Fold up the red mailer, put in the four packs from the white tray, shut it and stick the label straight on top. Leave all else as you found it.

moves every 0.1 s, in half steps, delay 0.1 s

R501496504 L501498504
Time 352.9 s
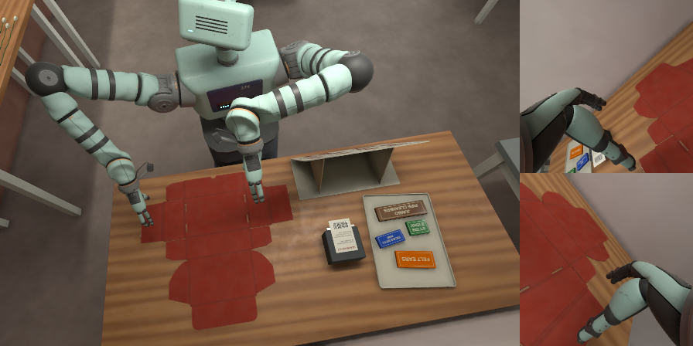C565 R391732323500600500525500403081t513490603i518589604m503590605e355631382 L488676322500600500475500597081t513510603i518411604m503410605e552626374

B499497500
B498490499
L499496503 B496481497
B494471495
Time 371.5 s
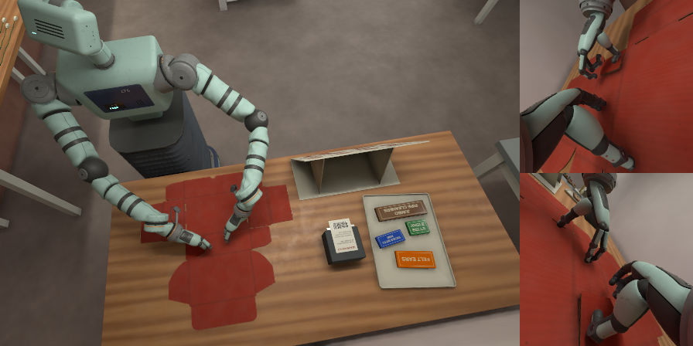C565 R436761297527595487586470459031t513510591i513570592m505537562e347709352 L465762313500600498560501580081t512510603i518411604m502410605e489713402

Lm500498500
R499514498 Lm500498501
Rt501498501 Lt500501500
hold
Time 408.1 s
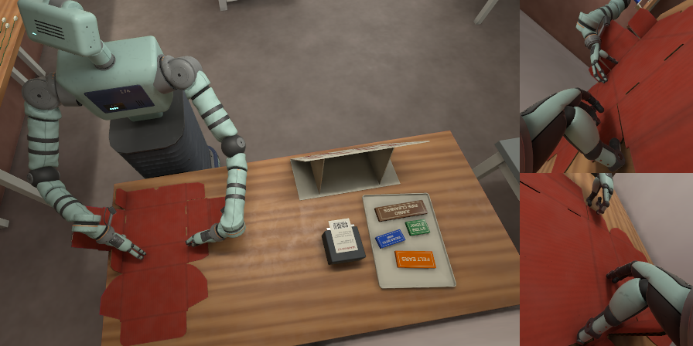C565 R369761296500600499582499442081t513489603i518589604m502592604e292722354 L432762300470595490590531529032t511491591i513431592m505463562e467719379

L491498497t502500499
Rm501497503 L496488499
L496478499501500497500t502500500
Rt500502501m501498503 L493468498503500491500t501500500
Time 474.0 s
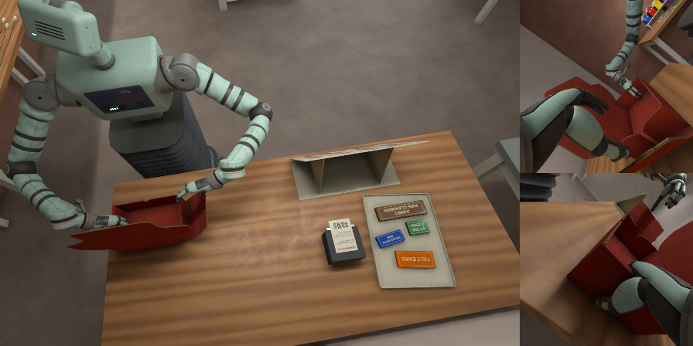C565 R353760317504600499600496507004t512534604i518550604m503552604e273716360 L434721330458588479584547526064t513499604i518422605m504422605e493710410

L603518520508502506500
L589552516
L559582509
L520602504
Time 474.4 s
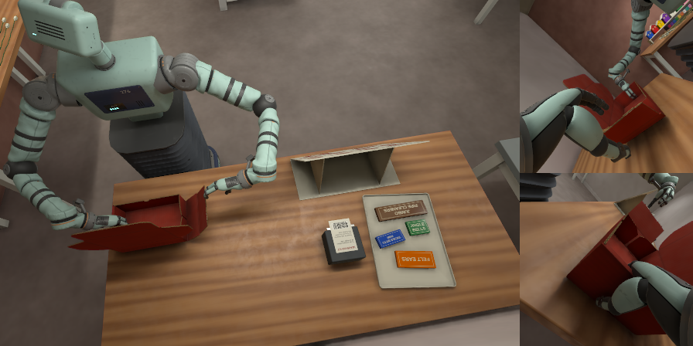C565 R353760317504600499600496507004t512534604i518550604m503552604e273716360 L456725334451587487582550528064t513499604i518422605m504422605e496707415

L498594501
L492566501
L478524496499500498500
L456480493
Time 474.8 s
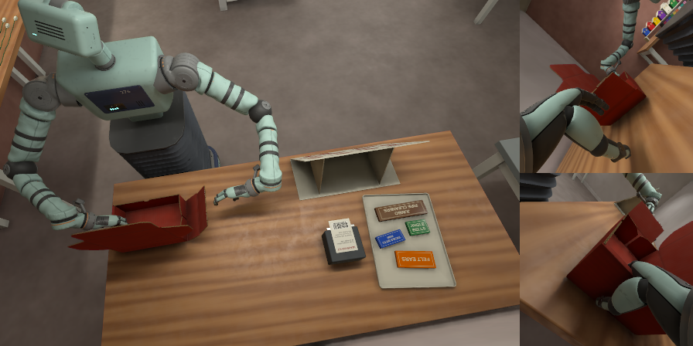C565 R353760317504600499600496507004t512534604i518550604m503552604e273716360 L458744335451587488582550528064t513499604i518422605m504422605e492715415

L443456491
L439450492
L422452487
L396454483
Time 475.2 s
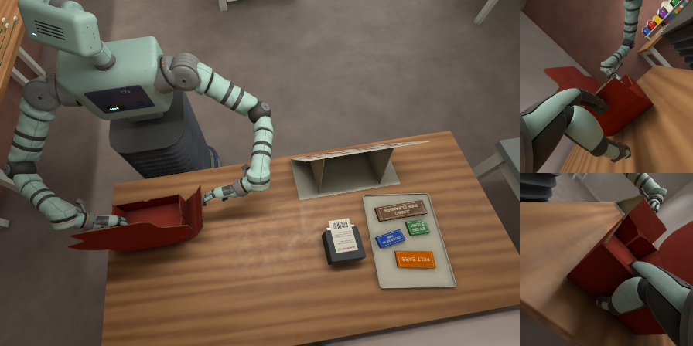C565 R353760317504600499600496507004t512534604i518550604m503552604e273716360 L447737333452587487583549527064t513499604i518422605m504422605e491715414

L383468480
L383488480
L403510485t500501500i500498500m500499500
L434524491
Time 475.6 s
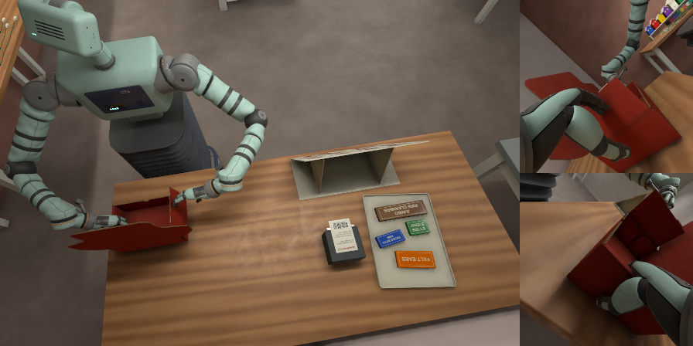C565 R353760317504600499600496507004t512534604i518550604m503552604e273716360 L423731329453587487583549527064t513499604i518423605m504422605e487718405

L458534494501500496500m500499500
L469538495505500488500t500499500m500501500
L475538495507500481500t500499500
L482536495507500477500
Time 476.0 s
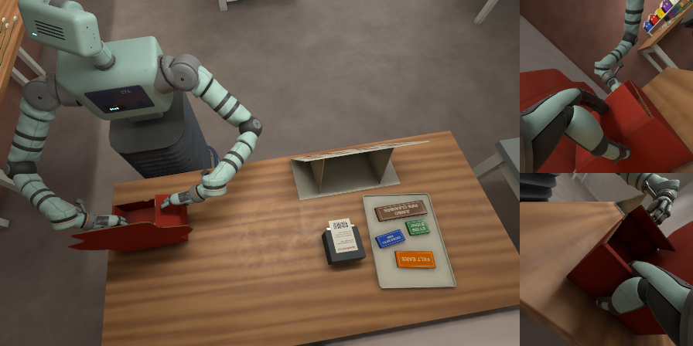C565 R353760317504600499600496507004t512534604i518550604m503552604e273716360 L412738328456589489585545528066t513500604i518421606m504422605e482722401

L491532490507500481500i500502500
L500528481505500488500t500498501i500499500m500501501
L505528482503502491500t500497500i500499500m500501500
L502530493503504489500t500493500i500502500m500503500
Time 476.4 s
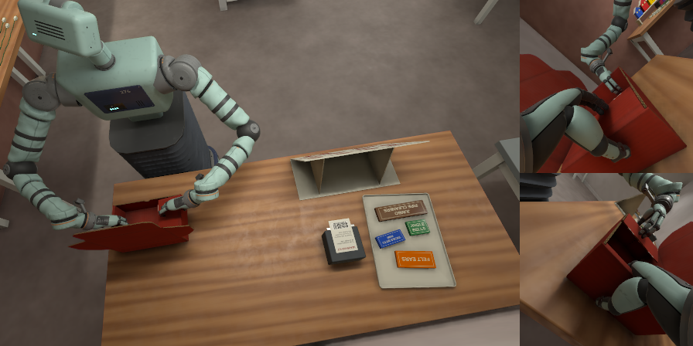C565 R353760317503600499600497507004t512534604i518550604m503552604e273716359 L410746325468594493590533530065t513499604i518421605m504422605e480720396

L502530499504506486500t500492500i500505500m499503500
L503530503504508486500t500493500m500503500
L506528505504508486500t500494500i500504500m500505500
L506522505504506486500t500495500i500504500m500506500
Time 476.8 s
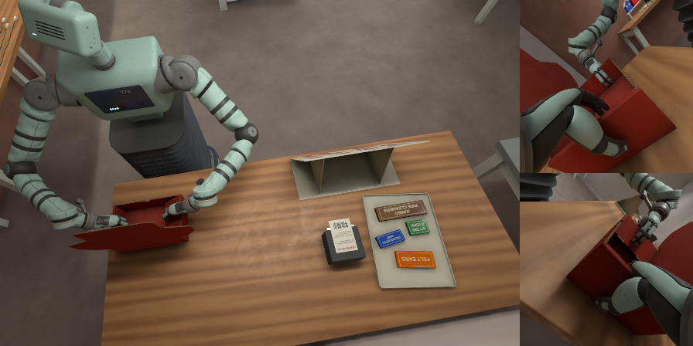C565 R353760317503600499600497507004t512534604i518549604m503552603e273716359 L411753325476597497594524526055t513492605i518425605m503424605e479720393

L505514503503504491500t500495500i500505500
Lt500495500i500504500m500505500
L501500502t500495499i500504500m500505500
Lt500496499i500504500m500505500
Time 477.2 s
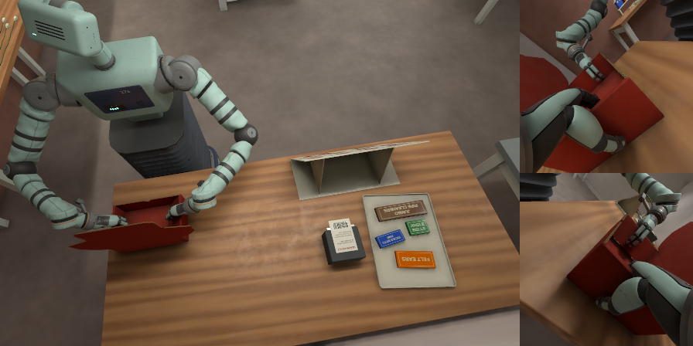C565 R353760317503600499600498507004t512534604i518549604m503552603e273716359 L413756325483598499596517523045t513486605i518429605m503429605e478719391

Lt500495499i500505500m500505500
L501500502501502497500t500493500i500505500m500505500
L508504504501504491500t500492499i500505499m500505499
L514506504502506487500t501491498i500506499m501506499
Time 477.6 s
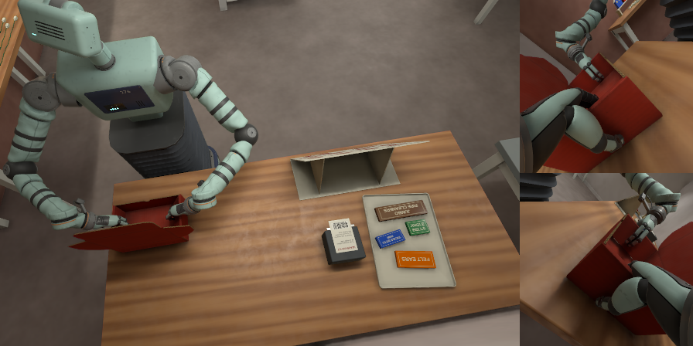C565 R353760317503600499600497507004t512534604i518550604m503552604e273716359 L413756326483599500596516523039t513484604i517433606m503432605e478719391

L514502504t501491498i500507499m501507499
L511500503500502500500t501492499i500507500m500506500
L507498502500502506500t500494499i500508499m500506499
L503500503499500509500t500494499i500510499m500508499
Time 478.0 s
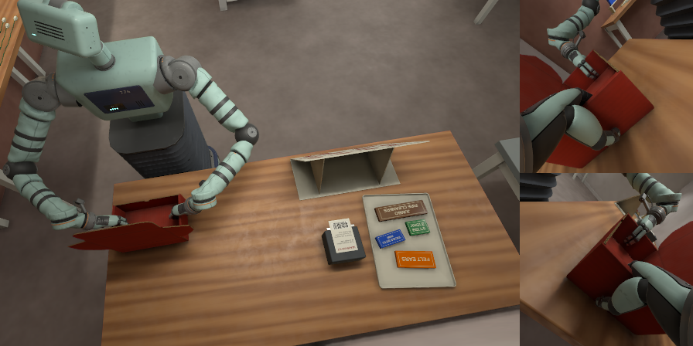C565 R353760317503600499600497507004t512534604i518550604m503552604e273716359 L415757326488599501597511520025t514473602i517436605m503435605e479717391

L503500501t500493498i500511498m500510498
Lt501491498i500511498
Lt501490497i500512497m501509498
Lt501489496i500513497m501510498
